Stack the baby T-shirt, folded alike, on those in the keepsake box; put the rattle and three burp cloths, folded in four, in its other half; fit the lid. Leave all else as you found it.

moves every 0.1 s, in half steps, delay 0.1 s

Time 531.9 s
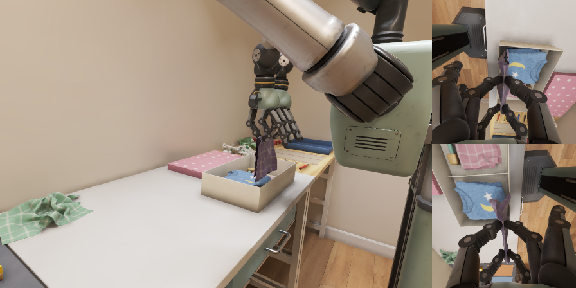C512 R549528453495600492583500445000t500488644i523587641m500506646r477589640e598434516 L537529435506599508417500556000t500510645i523422645m500492646r477421645e494443367

B487439500
B488442500
L502498498 B489448500
B490452500
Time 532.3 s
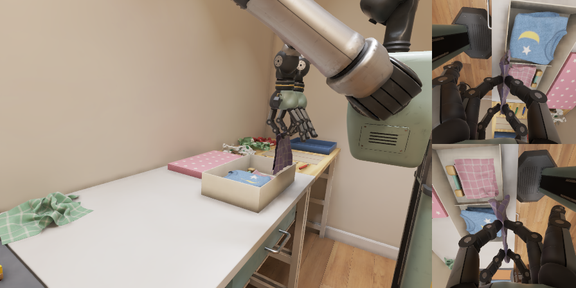C512 R569528473495599491583500445000t500488644i523587641m500506646r477589640e618434535 L557529454506600508417500556000t500510645i523422645m500492646r477421645e514443386

B491459500
B492466500
B494473500
B496480500
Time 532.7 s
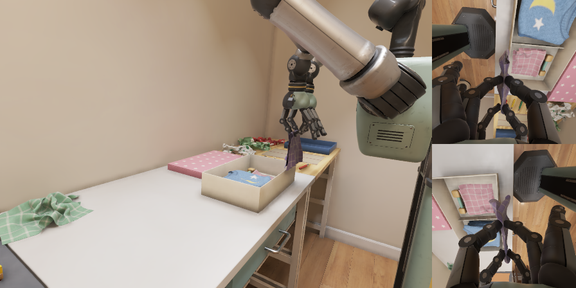C512 R583529486494599491583500445000t500488644i523587641m500506646r477589640e632434548 L571529468506600508417501556000t500510645i523422645m500492646r477421645e528443399

B498488500
hold
hold
hold
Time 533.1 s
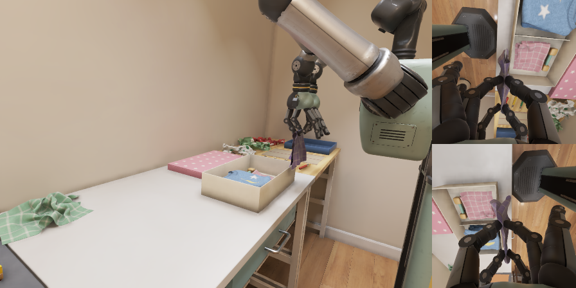C512 R587529490495599491583500445000t500488644i523587641m500506646r477589640e636434552 L575529472506600508417500556000t500510645i523422645m500492646r477421645e532443403

hold
hold
hold
hold
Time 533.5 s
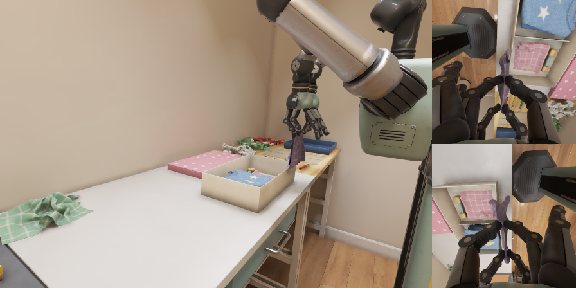C512 R587528490495600492583500445000t500488644i523587641m500506646r477589640e636434552 L575529471506599508417501556000t500510645i523422645m500492646r477421645e532443403

hold
hold
hold
R507502495 L506502497
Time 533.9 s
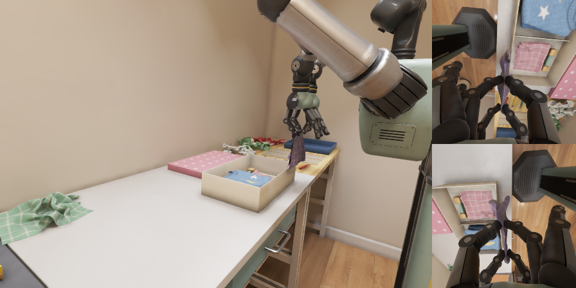C512 R587529490495600492583500445000t500488644i523587641m500506646r477589640e636434552 L575529471506599508417501556000t500510645i523422645m500492646r477421645e532443403

R511508491 L511508491
R515516487 L513516487
R515522487 L513522487
R511532491500502502500 L511532491
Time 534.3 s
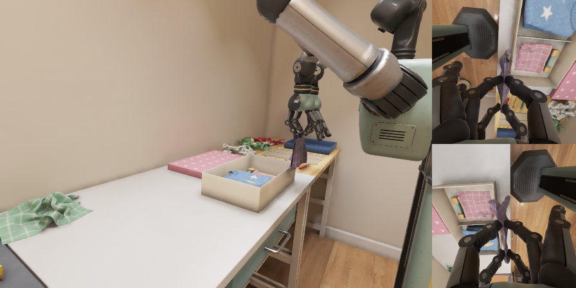C512 R589531488495600492583500445000t500488644i523587641m500506646r477589640e635435552 L576531470506599508417500556000t500510645i523422645m500492646r477421645e531443404

R507540495 L507540495
R504538498498500500500 L502540498
R500534502498500498500 L498534500
R491526507498500496500 L489526505498500496500
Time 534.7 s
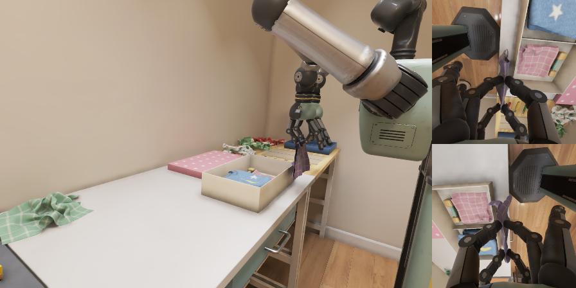C512 R590539487494599491583500444000t500488644i523587641m500506646r477589640e630439553 L578539469506599508417501556000t500510645i523422645m500492646r477421645e529447407

R479516514497500494500 L481516514497500494500
R466510521495500493500e495514510 L468510523497500494500
R461510526495500493500 L461510528495500493500
R459510526495500493500 L459510526495500491500e495512506
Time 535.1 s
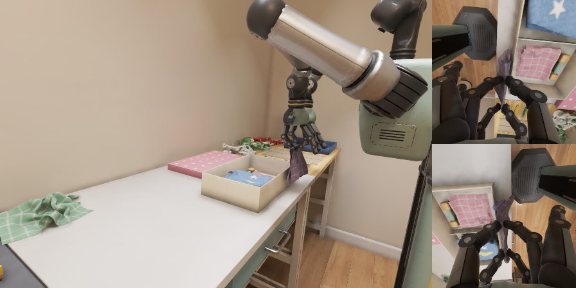C512 R585543490499599488583495444000t500488644i523587641m500506646r477589640e627443554 L573544472510599506417505556000t500510645i523422645m500492646r477421645e527452408

R461512526495500493500 L461512524497500492500
R464514523497498494500 L465514525497500494500
R468518521497498494500 L470518521495502493500
R470520519497500494500 L470520519497500494500
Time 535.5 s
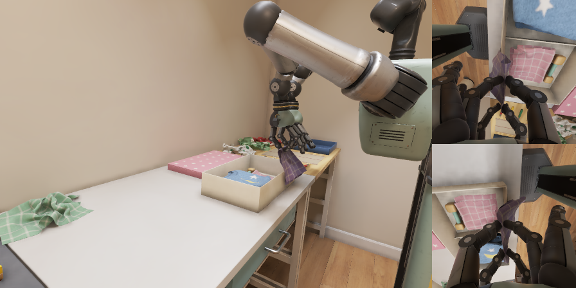C512 R576546496505599485583488445000t500488644i523587641m500506646r477589640e624447555 L564547478516599502418512556000t500510645i523422645m500492646r477421645e526455410

R472522521495500493500 L470520521497500494500
R470522519495500493500 L472522519495500493500
R470524519497500494500 L472522521497500494500
R472522519496500496500 L472524519496500496500
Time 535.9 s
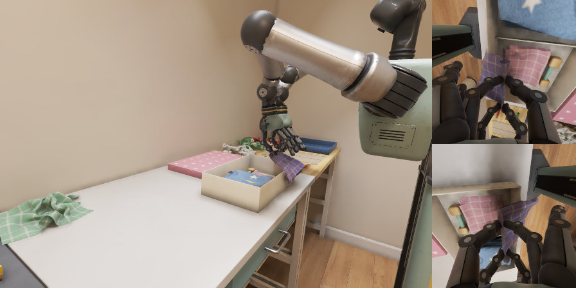C512 R569552501510598481582481446000t500488644i523587641m500506646r477589640e620451555 L557552482522598498419519556000t500510645i523422645m500492646r477421645e525459415

R472522517496500496500 L472524519496500496500
R472524517e475514486 L474524520
R474526518498500498500 L474524518500500498500
R478522516 L477522514500500498500
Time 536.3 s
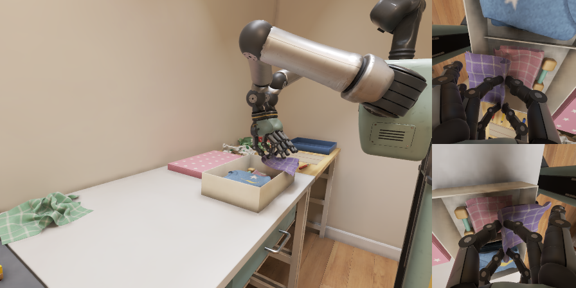C512 R563557505514597478581476447000t500488644i523587641m500506646r477589640e615455553 L551558487525597495420524555000t500509645i523422645m500492646r477421645e524463420

R481518514 L483520512498500498500
R487514511500500498500 L487514511
R493508505 L491508507
R498502502
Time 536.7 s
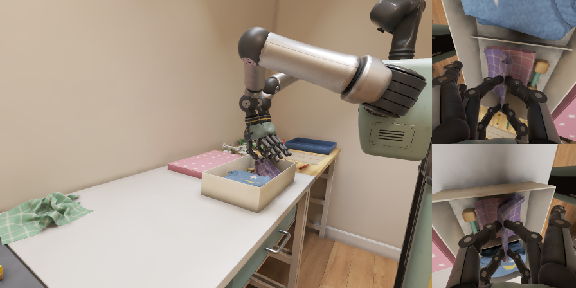C512 R558562508516596477581474447000t500488644i523587641m500506646r477589640e611458552 L546562490527596494420526555000t500509645i523422645m500492646r477421645e525466424

hold
hold
hold
hold
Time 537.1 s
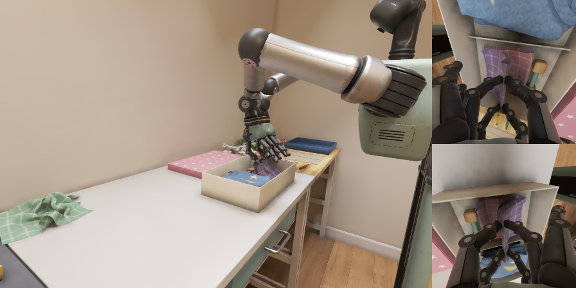C512 R558562509516596477581474447000t500488644i523587641m500506646r477589640e611458551 L546563490527596494420525555000t500509645i523422645m500492646r477421645e525466424

R500500500 L500500500
R498502500 L500502500
R498504500 L498504502
R498506502 L496506504
R496508502 L496508504
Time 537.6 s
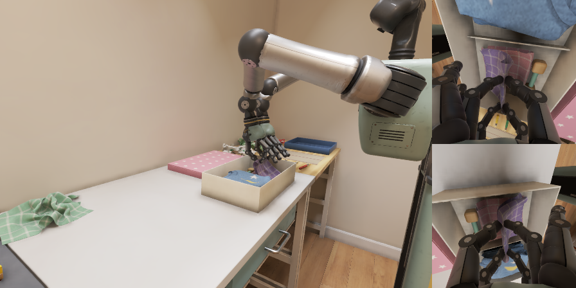C512 R557563509516596477581474447000t500488644i523587641m500506646r477589640e610459551 L545564491527596494420525555000t500509645i523422645m500492646r477421645e525466425

R496508502500500502500 L498508502
R496508502 L498508502
R496508504 L496508502
R496506502 L496508502
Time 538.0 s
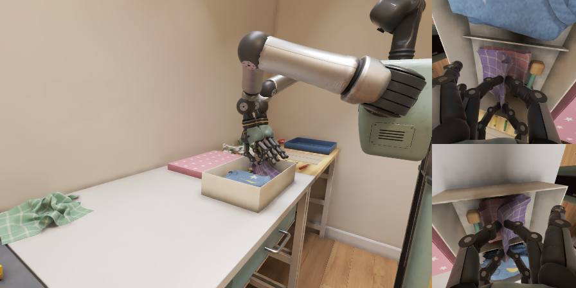C512 R556565509515596477581475447000t500488644i523587641m500506646r477589640e609460551 L544566492527596494420525555000t500509645i523422645m500492646r477421645e525468426

R496506502 L498508502
R498508502 L498508504
R498508502 L498508504
R496508502500500502500 L498508502502500502500
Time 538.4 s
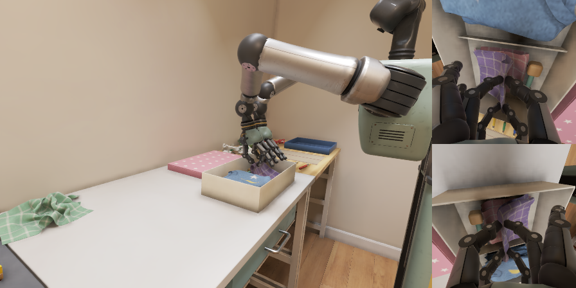C512 R555567510515596477581475447000t500488644i523587641m500506646r477589640e608462551 L543568492527596494420525555000t500509645i523422645m500492646r477421645e525469427

R496508502 L496508502
R498508502502500502500 L496506502
R498508502 L498508502e503500508
R498508502 L498508502502500502500
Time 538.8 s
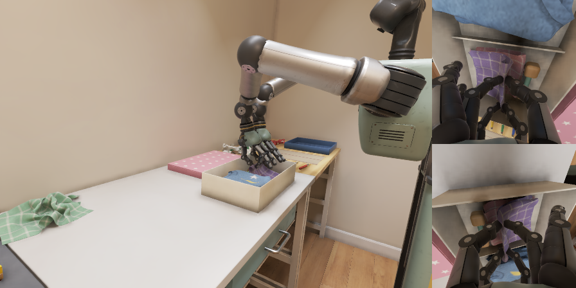C512 R554569511514596478581476447000t500488644i523587641m500506646r477589640e608463551 L541570493526596495420524555000t500509645i523422645m500492646r477421645e525470427

R498508504502502502500 L498508502
R500508502 L498508502
R500508502 L498508502502500502500
R498510502500500502500 L498508502
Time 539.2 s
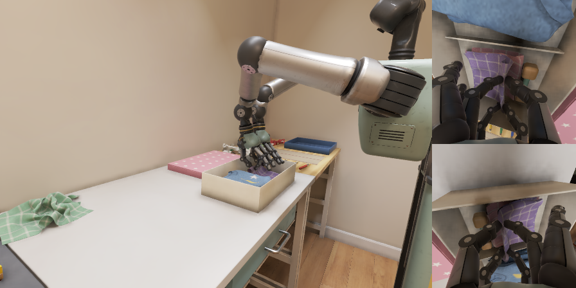C512 R553571511513597479581477446000t500488644i523587641m500506646r477589640e607464551 L541572494525597496420523555000t500509645i523422645m500492646r477421645e525470428

R498510502 L498508500
R498508502502500502500 L500508502
R498506500 L500508502502500502500
R500504500 L500506500
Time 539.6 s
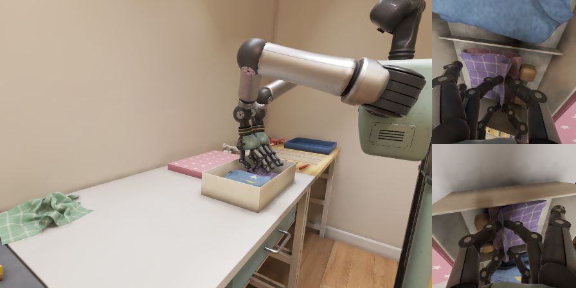C512 R552574512512597479581478446000t500488644i523587641m500506646r477589640e607466551 L540574494524597496420522556000t500509645i523422645m500492646r477421645e525471429

hold
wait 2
Rt500511495i500504497m500483491r500502499 Lt500488494i500498499m500517491r500497498
R502498498t500503498i500508494m500495496r500506496 Lt500498497i500488494m500506496r500488493
R504498498t500495500i500514489m500508500r500508494 L502496498t500507500i500481489m500494500r500484491
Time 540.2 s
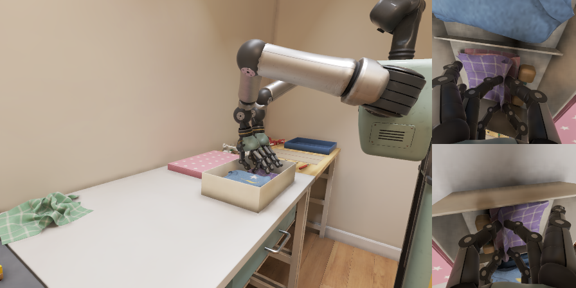C512 R552574512512597479581479446000t500488644i523587641m500506646r477589640e606466551 L540575494523597497420521556000t500509645i523422645m500492646r477421645e524472428

R504498498502498502500t500492501i500513490m500512501 Lt500510501i500483489m500490501r500481487
Rt500491502m500513502r500505496 Lt500511501i500488491m500489502r500488491
R502498498500500500500t500494501m500507501r500504497 Lt500506501i500492493m500494501r500492493
Rt500498500i500506494m500502500r500504497
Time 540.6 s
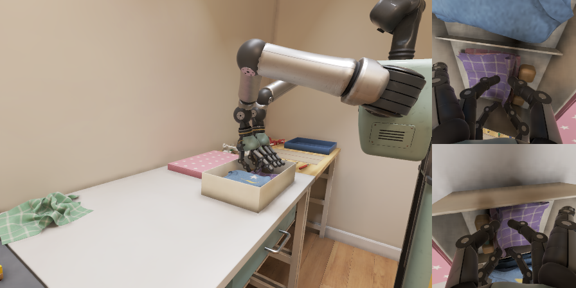C512 R552574512511597480582480447016t500483645i523597634m500516646r477595636e607466551 L540575494523597497420521556016t500517645i523402633m500484646r477401633e524472428

Ri500504496r500504497
Rr500504496 Li500499499
Ri500504496r500504496
Ri500504496
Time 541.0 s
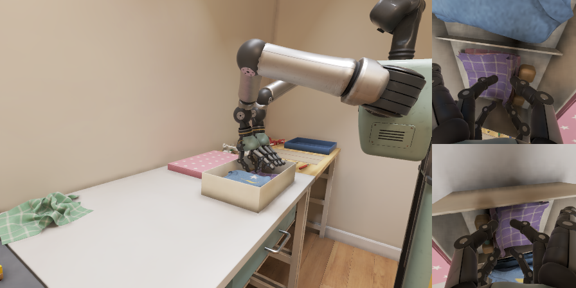C512 R552574512511597480582480446020t500481645i523598633m500518647r477599633e606466551 L540575494523597497420521556021t500520645i523398629m500482647r477398629e524472428

R502498500r500503498
L502498498
hold
Ri500504496
R502492498 L502492498
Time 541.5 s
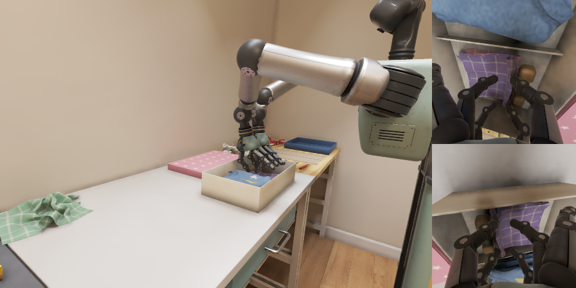C512 R552574512511597480582480446020t500481645i523598633m500518647r477603629e606466551 L540575494523597497420521556021t500520645i523398629m500482647r477397629e524472428

R502484498 L504484498500500502500
R504476496 L504476498
R506468497i500504496 L506468497
R506460499 L507460495
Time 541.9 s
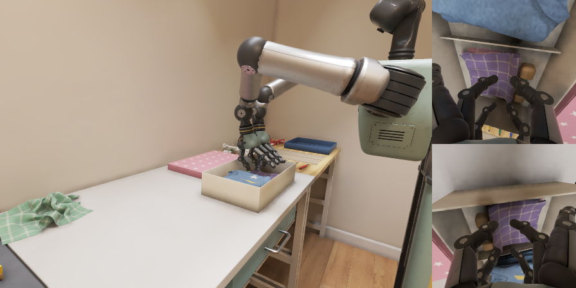C512 R552571512511597480582480446020t500481645i523598634m500518647r477603629e607464551 L540572494523597497420520556021t500520645i523398629m500482647r477397629e525470428

R506456497e509470493 L507456493500500502500
R511454495502500500500 L509454493
R513454495504500502500i500504497 L509454491502500502500
R513460495 L509460489502500502500
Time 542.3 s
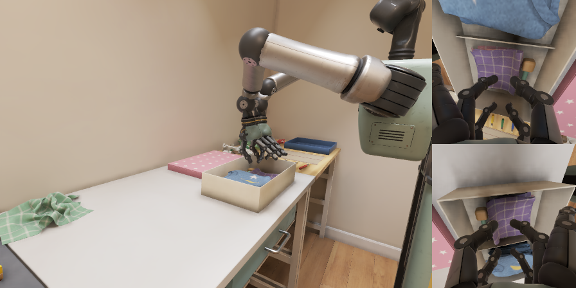C512 R553562511511597480582480446020t500481645i523597634m500518647r477603629e610457550 L541563493522598497419520556021t500520645i523398629m500482647r477397629e525465425

R512468497502500502500 L507466489502500502500
R510474499i500504496 L505474492
R506482499 L505484494500500502500
R504492498i500504497 L504492496
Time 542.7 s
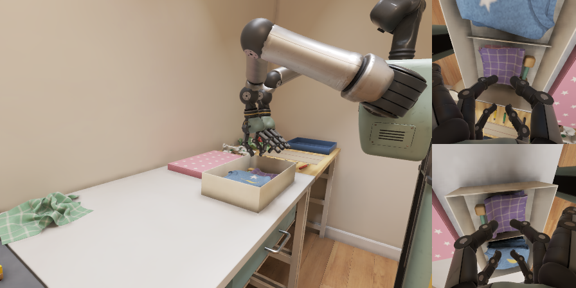C512 R556555511509598482582483446020t500481645i523600632m500518647r477603629e614453551 L542555491520598499419517556021t500520645i523398629m500482647r477397629e526461421

Ri500503498 L502496498
Ri500503497
hold
R502498498i500502498
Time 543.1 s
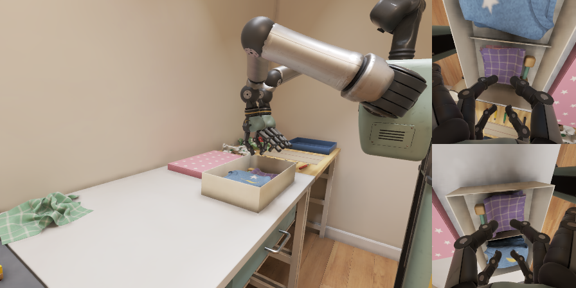C512 R556554511509598482582482446020t500481645i523602630m500518647r477603629e615452551 L543554491520598499419517556021t500520645i523398629m500482647r477397629e526460420

B502504501
B505511503
B508518506
B512525508
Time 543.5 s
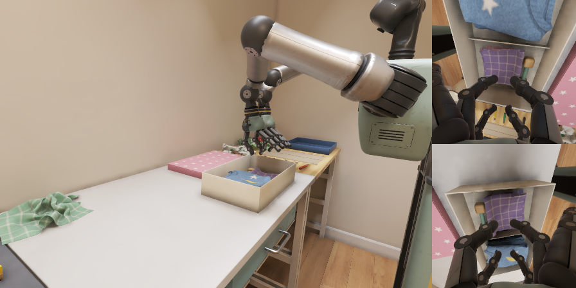C512 R554554510509598482583483446020t500481645i523601631m500518647r477603629e612452550 L541554490519598498419517556021t500520645i523398629m500482647r477397629e524460419

B515533510
B518539512
B520545514
B523550516
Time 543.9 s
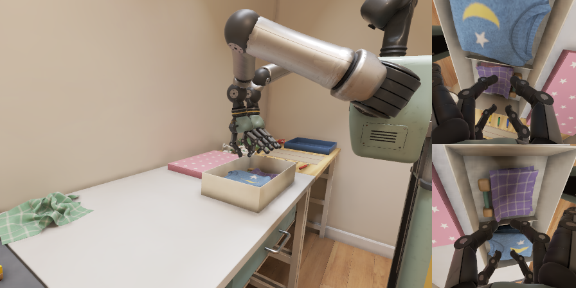C512 R539554498510598482584482449020t500481645i523601631m500518647r477603629e596452541 L526555478520598499417517553021t500520645i523398629m500482647r477397629e512460407

B525554517
B526558518
B527560519
B528563520
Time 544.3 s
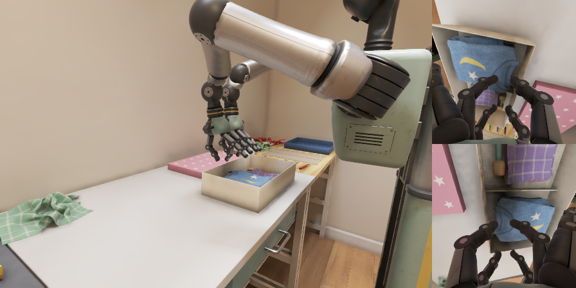C512 R514554479511598483587482453020t500481645i523601631m500518647r477603629e569452524 L502555458520598500414517549021t500520645i523398629m500482647r477397629e492460386

B528563520
B528563520
B528563520
B527561519
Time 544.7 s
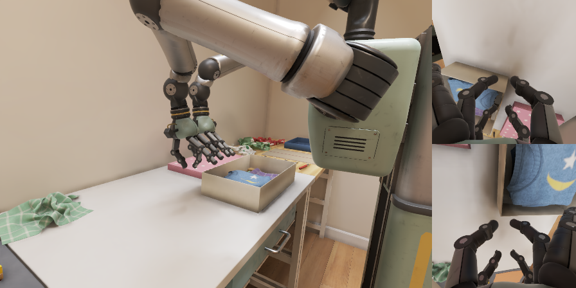C512 R486554453512598483589482459020t500481645i523601631m500518647r477603629e538452502 L476555432520598501412517543021t500520645i523398629m500482647r477397629e469460360

B526559518
B525555517
B523550516
B520544515
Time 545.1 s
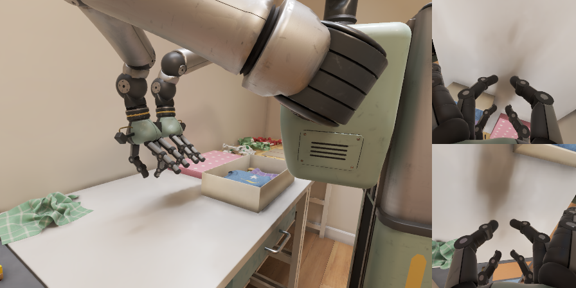C512 R461554428513598484591482464020t500481645i523601631m500518647r477603629e511452480 L452555406520598503409517538021t500520645i523398629m500482647r477397629e450460334

B517538512
B515533510
B512526508
B509519506
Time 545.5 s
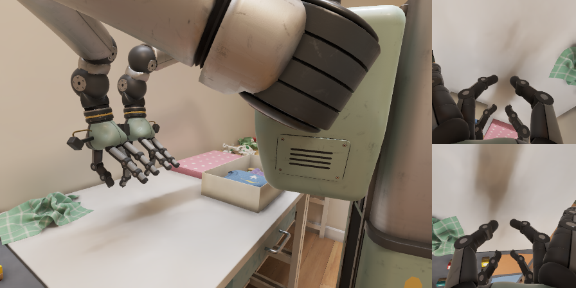C512 R445554411513598485593482467020t500481645i523601631m500518647r477603629e493452464 L437555388520598504408517535021t500520645i523398629m500482647r477397629e438460316

B505511504
hold
hold
hold
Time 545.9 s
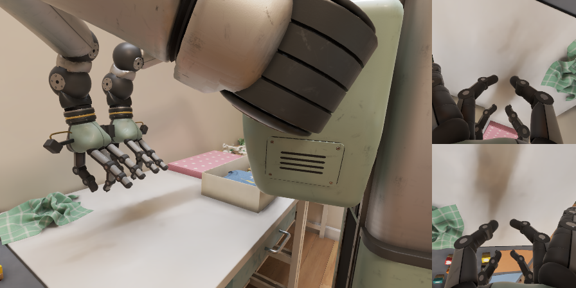C512 R440554405514598485593482469020t500481645i523601631m500518647r477603629e487452459 L433555382519598504407517534021t500520645i523398629m500482647r477397629e434460310

hold
hold
hold
hold
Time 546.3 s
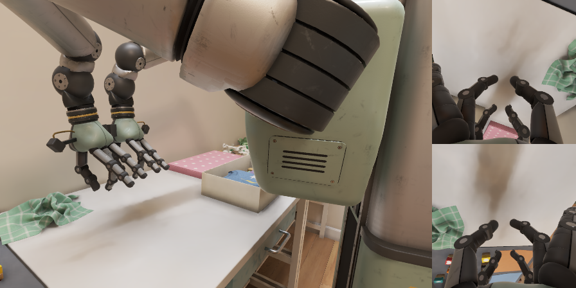C512 R441554405513598485593482468020t500481645i523601631m500518647r477603629e487452459 L433554383519598504407517534021t500520645i523398629m500482647r477397629e434460310

hold
R498498502t500497500m500502500 L494498499t500502500m500498500
R490500501502500502500t500494500m500506500 L482498496500502502500t500505500m500495500
R482502502502498504500t500493500m500507500 L471500493500502504500t500507500m500493500
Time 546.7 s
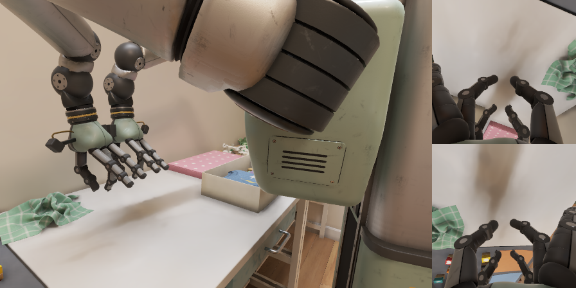C512 R440554405513598485593482469020t500480645i523601631m500518647r477603629e487452459 L432554383519598504407517534021t500520645i523398629m500481647r477397629e434460310

R476502502502498504500 L461502492499502506500
R470502503504498504500 L452504493499504508500
R463506505503498506500t500498500 L448504493499504508500
R459508506503496506500 L446506495499504508500
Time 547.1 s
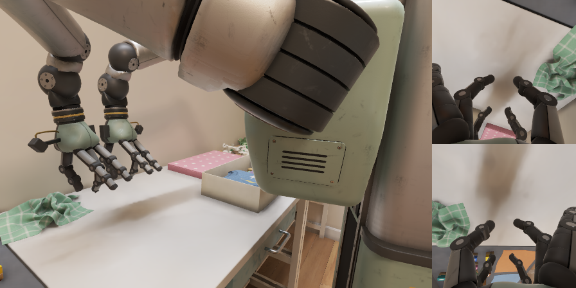C512 R435555406511599487594485469033t500474645i523601630m500525647r477603629e485453456 L423555381516599503408514536034t500526645i523398629m500475647r477397629e435460312

R459510506503496506500 L446510497499504510500
R461512506503498506500 L448512499499504510500
R461514506503498506500 L450510501499504508500
R459514506503498506500 L451512503499504508500
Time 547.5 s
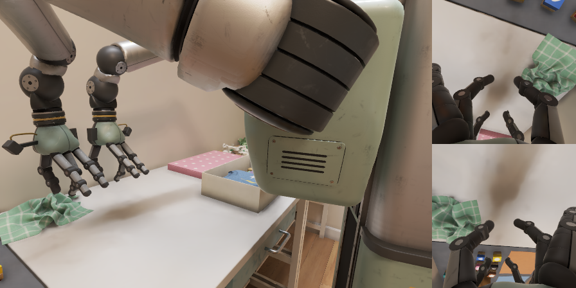C512 R425557408507599489595490471035t500473645i523601630m500525647r477603629e482455451 L411558380510600502408508539035t500527645i523398629m500475647r477397629e434460315

R457514508503498506500 L453514506499504508500
R457516510503496506500 L455516508499506508500
R457518510503496506500 L455518508499506506500
R455522512 L455522510499506506500
